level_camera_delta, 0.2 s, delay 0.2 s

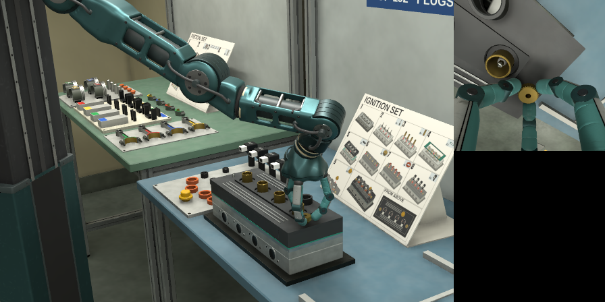R 138 593 1263, 1 100 0, 56 -1 -83, 24, tips 0 -21 152, 16 9 151, -18 10 151. Base. Camera 715, -2 33 95, 100 6 0

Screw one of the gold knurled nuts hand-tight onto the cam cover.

R499500500500553500482t500508497i491495496m511494495 B500500500
